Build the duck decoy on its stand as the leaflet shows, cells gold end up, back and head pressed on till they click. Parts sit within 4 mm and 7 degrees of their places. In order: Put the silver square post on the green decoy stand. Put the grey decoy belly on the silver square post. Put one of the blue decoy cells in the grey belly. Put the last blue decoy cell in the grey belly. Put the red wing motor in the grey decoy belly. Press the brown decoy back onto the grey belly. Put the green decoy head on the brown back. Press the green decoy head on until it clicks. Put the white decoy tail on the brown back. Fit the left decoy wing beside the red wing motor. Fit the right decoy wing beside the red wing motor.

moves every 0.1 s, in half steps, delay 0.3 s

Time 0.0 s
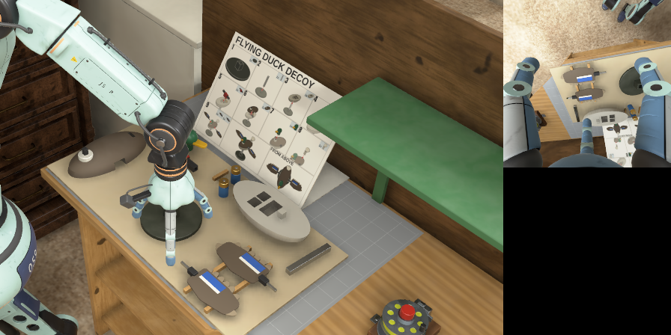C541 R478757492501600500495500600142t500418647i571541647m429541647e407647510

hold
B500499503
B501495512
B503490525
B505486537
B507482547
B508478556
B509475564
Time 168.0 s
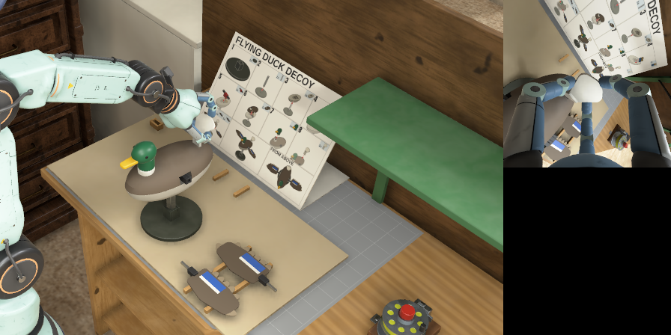C541 R489752570548574548587468462040t500472647i524514646m475513647e402674482

R500506500497500499500
R498514501
R497516499
R499512498t500511496i490493496m512492495
Rt500504499i496497499m504497499
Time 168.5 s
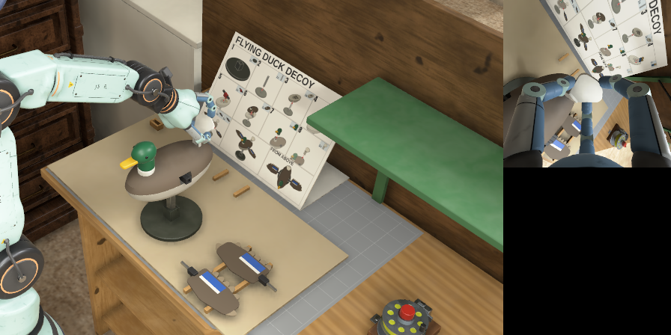C541 R488753570548574547587468462040t500472647i524514646m476514647e403674482

R500502500t500499500i501500500m499501500
Rt500497500i502501500m497502500
Rt500495500i504502500m496502500
Rt500493500i507504500m494504500
Rt500495500i504503500m496503500
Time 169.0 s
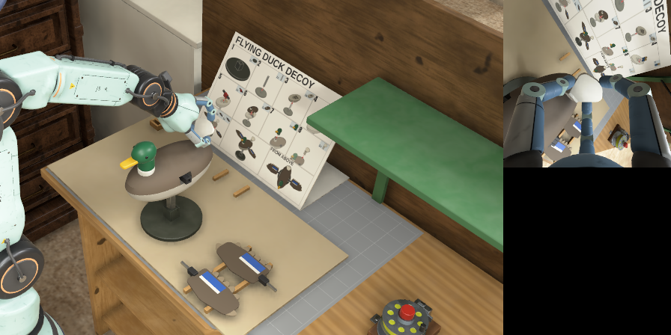C541 R488755570548574547587468462044t500470647i526515646m474515647e403674483

hold
hold
R497496497
R494490494
R487480488
R481472482
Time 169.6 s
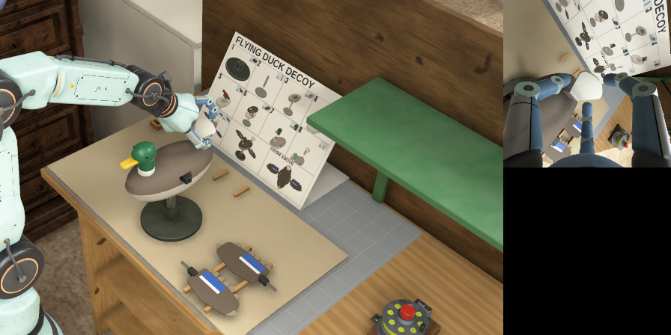C541 R488755570548574547587468462056t500464647i531518646m469518647e403674482

R483472483
R486480486
R494488494
hold
hold
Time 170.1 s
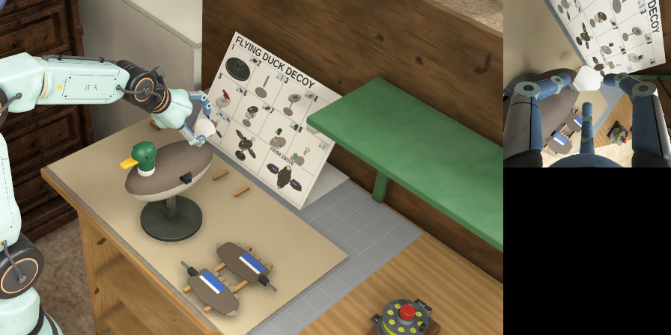C541 R484749566548574547587468462056t500464647i531518646m469518647e397674477

hold
R514500491492500503500t500495499i505503500m495503499
R530500478485502505500t500483499i516509500m485509499
R556500461474502511500t500474500i524513500m477513500
R574500441466502517500
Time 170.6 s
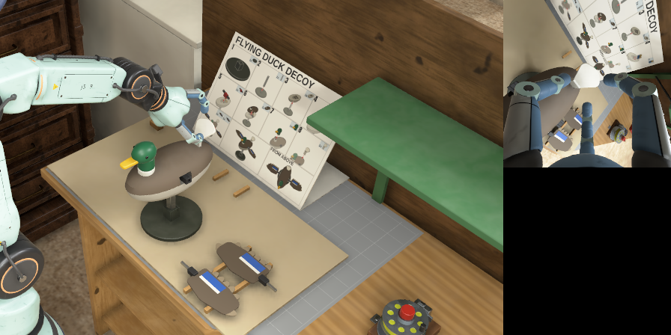C541 R485748564547576545587467463058t500462647i532519646m468519647e397674477

R579508429464502519500
R574520422465502521500
R559544428471502521500
R543566438479502518500t500499500
R533582445484500514500
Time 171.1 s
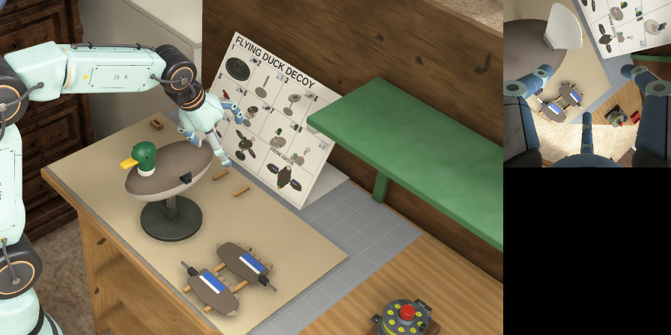C541 R502750547534592521592473471110t500437647i555531647m445531647e409675489

R528590449486500514500
R523594451488500515500
R520596450491500516500
R518594449493500515500
R516590450493500515500
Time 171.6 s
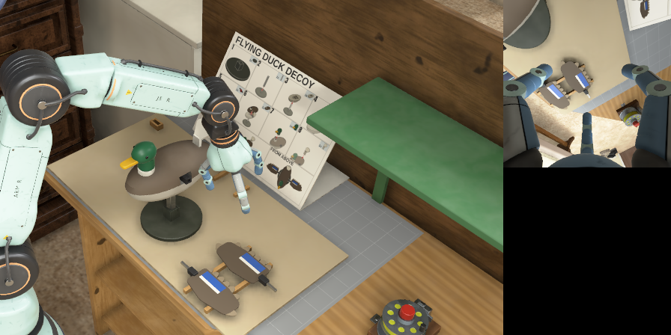C541 R511772532519598507595484474111t500436647i555532646m445532647e424680497

R514586450493500515500
R510576458496500512500
R506556470496500508500
R504534482498500505500
R503516490
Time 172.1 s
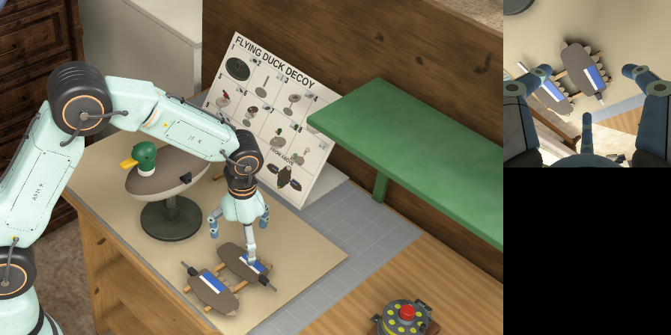C541 R514797518504600501597496475111t500436647i555532646m445532647e441688499

hold
hold
hold
R498508501
R499520503501500502500
R499530503
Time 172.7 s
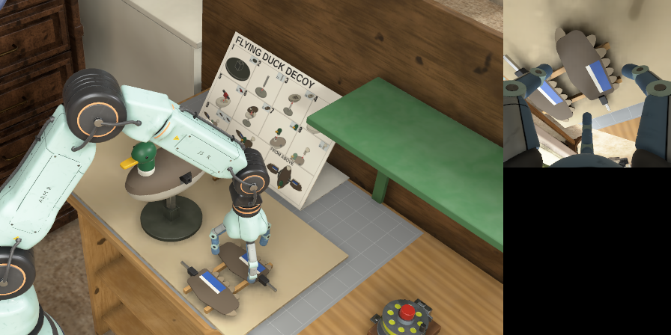C541 R515801515502600500597498475111t500436647i555532646m445532647e444690499

R501534502
R500528500
R500518500
hold
hold
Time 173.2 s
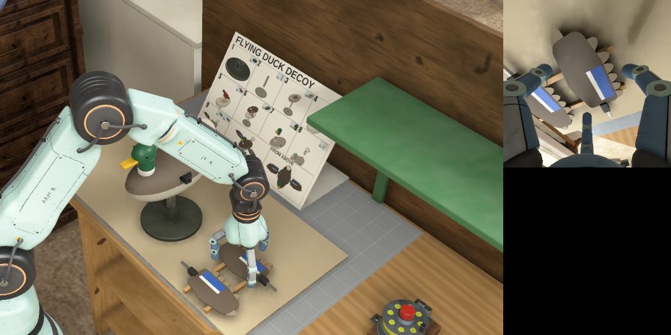C541 R515808516501600500597499475111t500436647i555532646m445532647e448692501

Rt500506500i495498500m503498500
hold
Ri495497500m504498500
Ri495497500m504498500
Rt500501500i495497500m504498500
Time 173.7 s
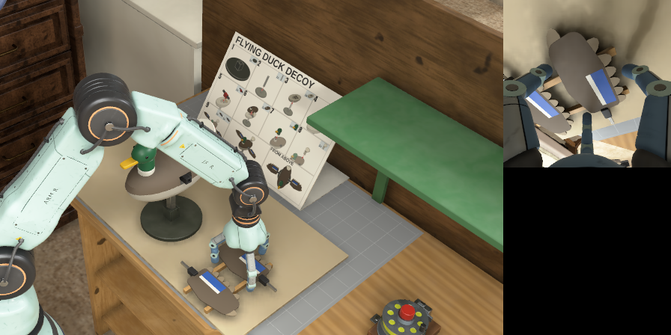C541 R515810516501600501597499475107t500439647i553531646m446531647e448692501

Rt500501500i495497500m504498500
Rt500503500i495497500m504498500
Rt500504500i499500500m499500500
Rt500504500m499501500
Rt500501500i496498500m503499500
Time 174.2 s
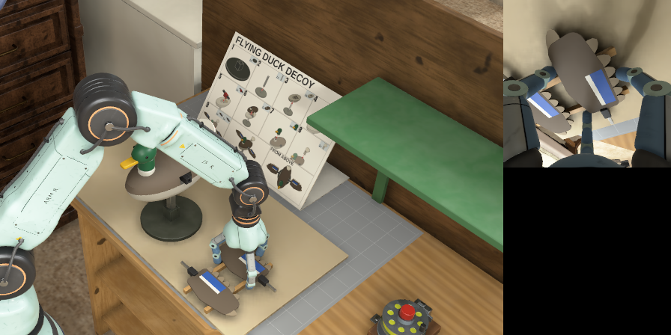C541 R515809516501600501597499475096t500442647i547527646m451528647e448692501

Rt500503500i491495500m509495500
Rt500507500i487492499m514492499
Rt500508500m513494499
Ri488495499
Ri487495499
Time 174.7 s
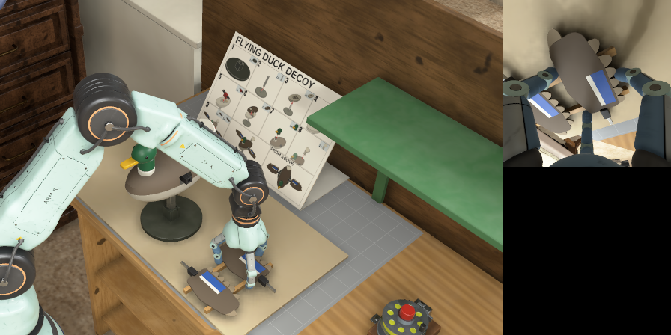C541 R515809516501600501597499475092t500445647i545525647m452526647e448692501

Rm511497500
hold
R500500500
R500492500
R500484500
R500480500m512497499
R500480500
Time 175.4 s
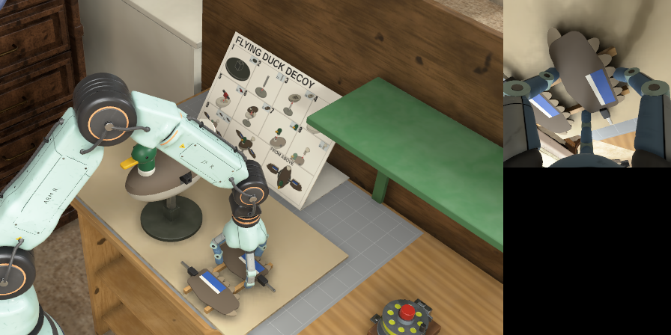C541 R515809516501600500597499475089t500447647i545525647m453525647e448692501

R500488500
hold
hold
R498486505m512498500
R495466510
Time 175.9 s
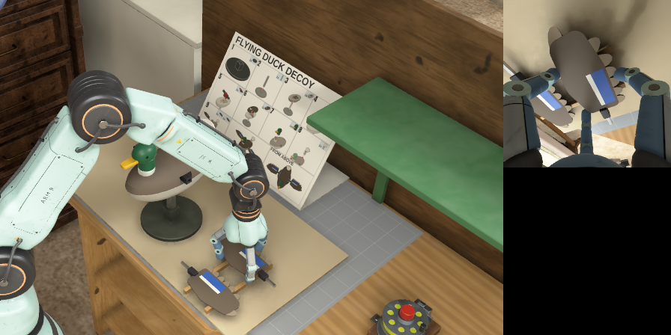C541 R515805516501600501597499475089t500448647i546525647m453525647e446691500

R493436517
R491412522m512498499
R488396526501500502500
R487388528
R486386531
